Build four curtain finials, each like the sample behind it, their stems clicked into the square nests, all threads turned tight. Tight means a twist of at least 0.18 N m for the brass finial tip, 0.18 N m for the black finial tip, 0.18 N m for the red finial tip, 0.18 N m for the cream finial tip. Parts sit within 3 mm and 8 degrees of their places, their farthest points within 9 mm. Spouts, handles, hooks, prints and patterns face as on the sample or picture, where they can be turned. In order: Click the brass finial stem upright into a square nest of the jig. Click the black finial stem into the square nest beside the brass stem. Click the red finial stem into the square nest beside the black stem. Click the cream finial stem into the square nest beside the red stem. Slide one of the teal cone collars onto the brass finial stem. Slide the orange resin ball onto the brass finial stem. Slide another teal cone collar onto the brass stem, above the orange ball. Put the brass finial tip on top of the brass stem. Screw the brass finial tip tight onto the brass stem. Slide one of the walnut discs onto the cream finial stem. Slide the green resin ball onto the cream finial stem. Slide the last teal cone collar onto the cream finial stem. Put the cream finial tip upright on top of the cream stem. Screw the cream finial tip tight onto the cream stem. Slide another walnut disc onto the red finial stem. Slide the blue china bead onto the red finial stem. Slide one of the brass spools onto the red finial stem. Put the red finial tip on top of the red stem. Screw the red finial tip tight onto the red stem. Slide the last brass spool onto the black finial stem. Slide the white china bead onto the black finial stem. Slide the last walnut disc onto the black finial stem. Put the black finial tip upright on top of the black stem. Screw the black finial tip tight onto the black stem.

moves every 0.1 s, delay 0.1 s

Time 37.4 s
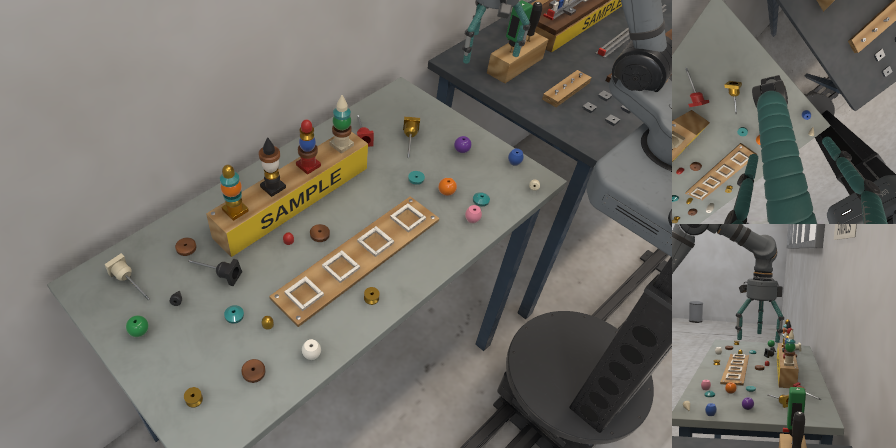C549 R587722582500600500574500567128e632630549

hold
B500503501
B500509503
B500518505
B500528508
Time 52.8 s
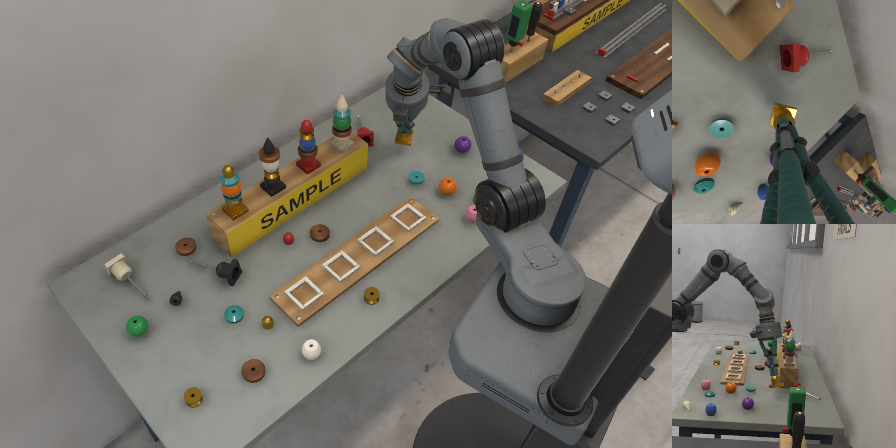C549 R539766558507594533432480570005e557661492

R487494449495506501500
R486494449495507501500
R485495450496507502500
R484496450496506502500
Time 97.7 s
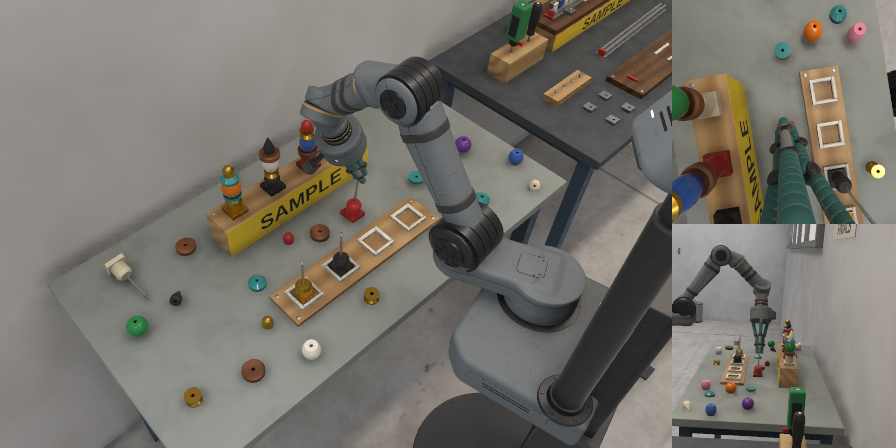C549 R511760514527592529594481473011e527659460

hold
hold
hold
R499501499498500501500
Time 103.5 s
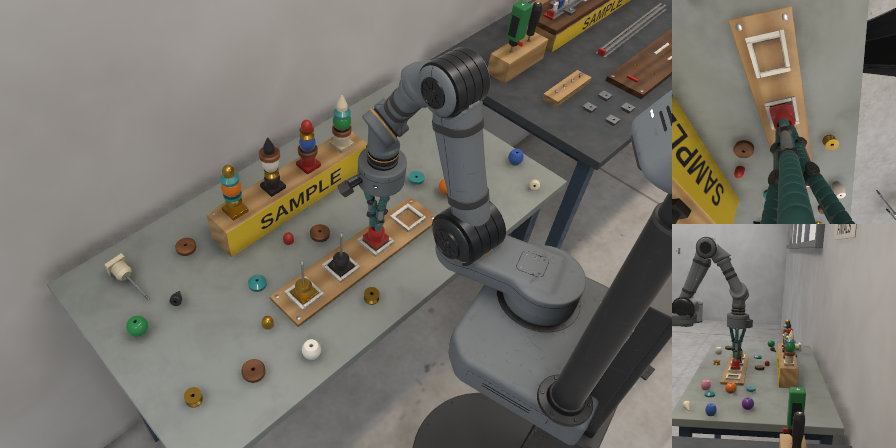C549 R520772486499600500596501471005e543652456

R500504500
R500505500
R500505500
R500505500
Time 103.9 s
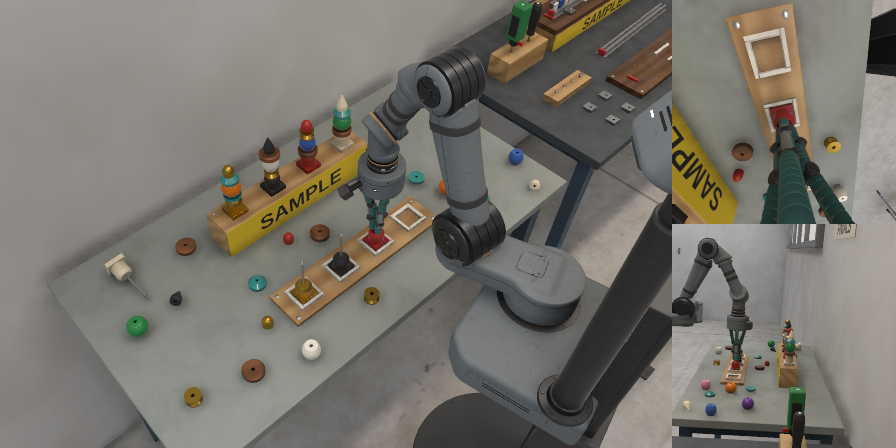C549 R520774486500600500596500471005e541652458

R500506500
R500509500
R500511500
R500513500
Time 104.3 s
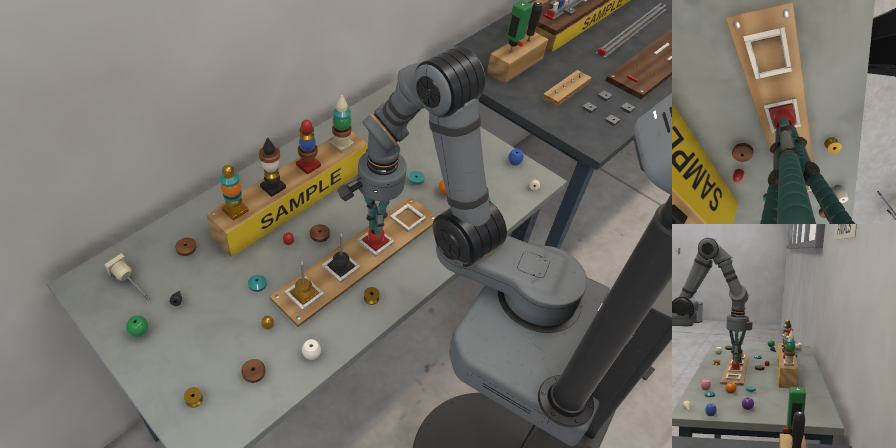C549 R520774486499600501596501471005e541653458

R501515500
R501515500
R499500501500500500500
R500500501500500500500
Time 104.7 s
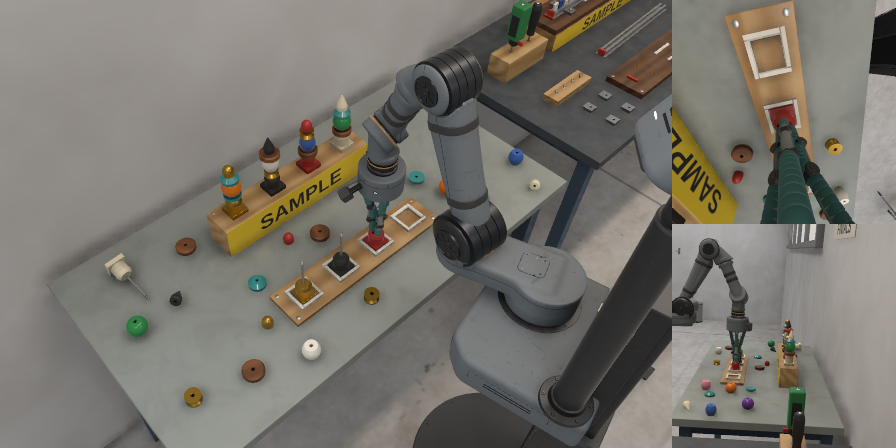C549 R520775486499600501596501471005e541653459

hold
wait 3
R501499501500500500500
hold
hold
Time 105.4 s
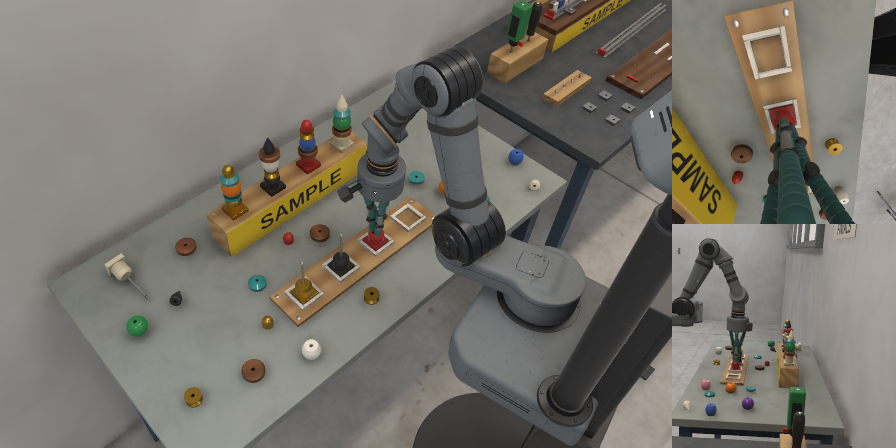C549 R520775486499600500596501471005e541653459

hold
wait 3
R501499501500500500515
hold
hold
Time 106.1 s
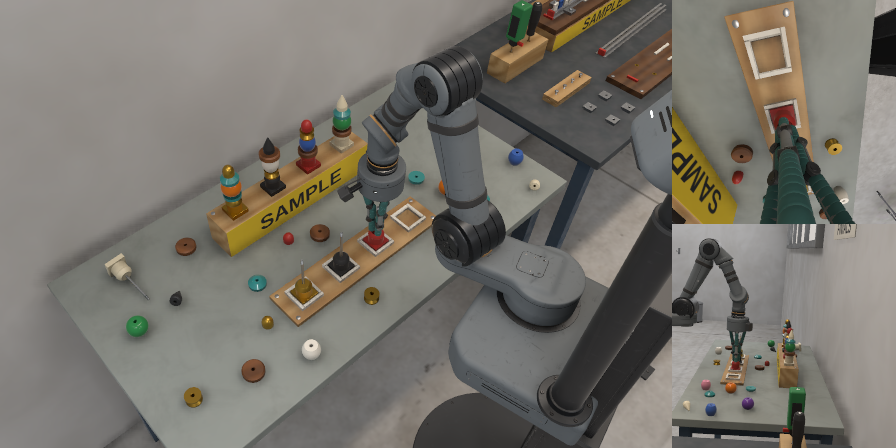C549 R520775486499600500596501471013e541653459

hold
hold
hold
R500492499502498500500
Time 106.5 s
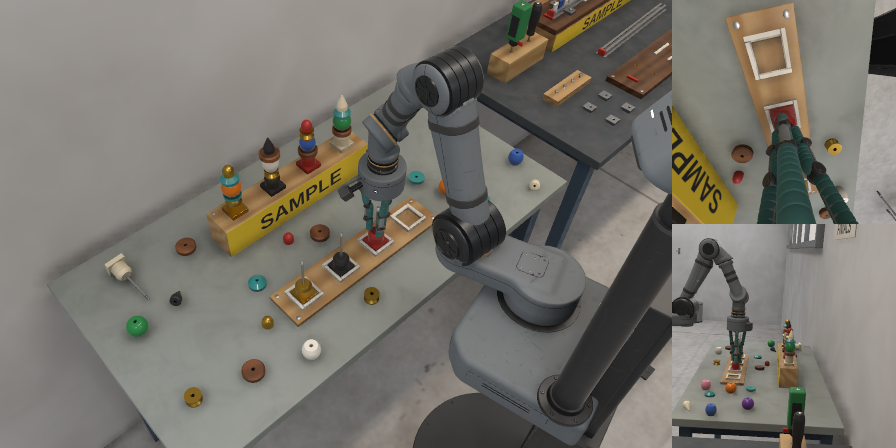C549 R520775486499600500596501471021e541653459

R500476500504494500500
R499460500507490499500
R499451501509487499500
R491456499510485500500
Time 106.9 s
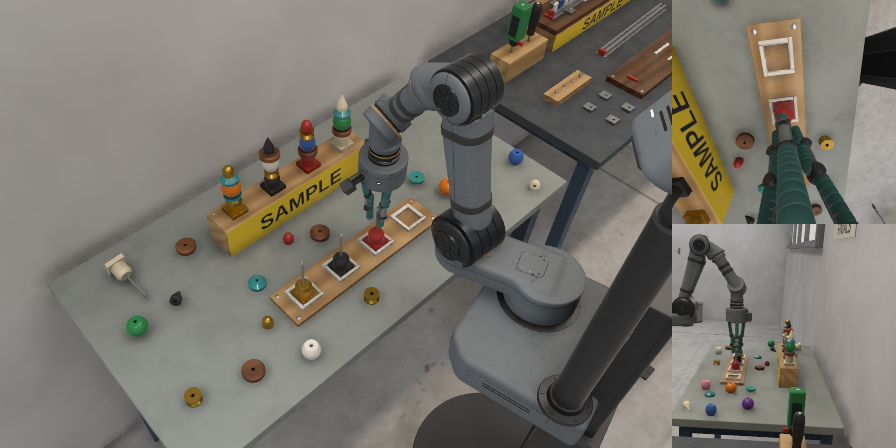C549 R520759486499599510599503485021e550648444

R478472495510485499500
R463489492510485499500
R452502489509485499500
R449509487509486499500
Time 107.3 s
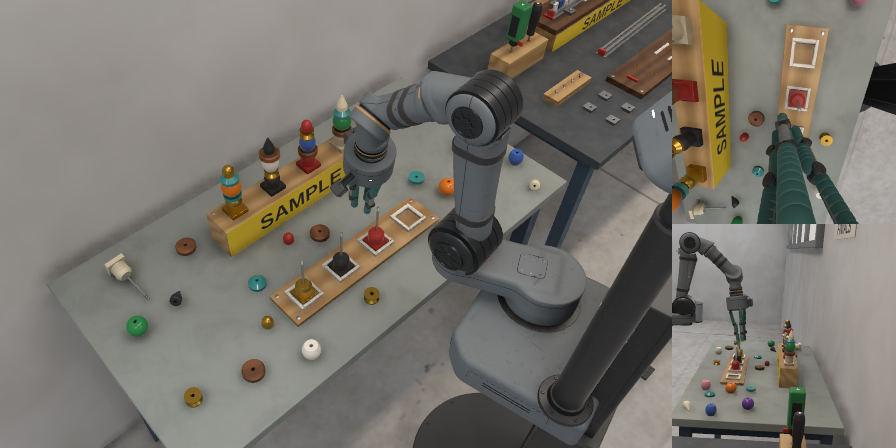C549 R506753483496597524600502508021e548648435

R448511487510486500500
R447510486510485501500
R447510486510485501500
R447510487510485501500
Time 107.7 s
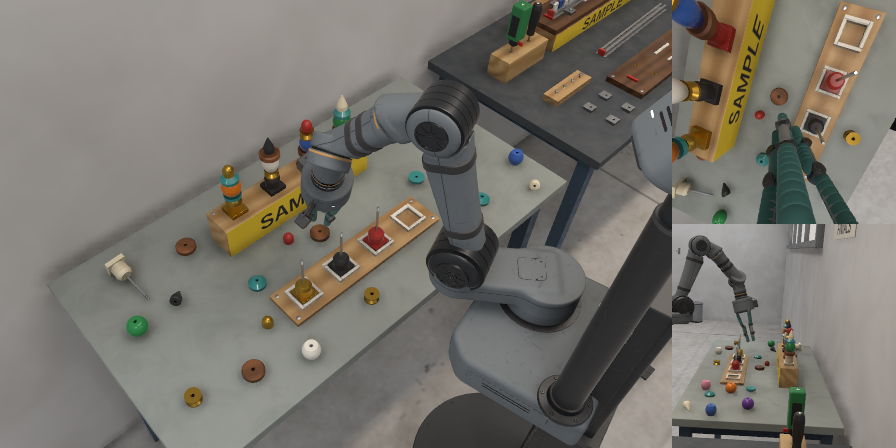C549 R483757477490593536596499529021e532651431

R447510487510486501500
R447510486510486501500
R448510486510485501500
R447509487510485501500
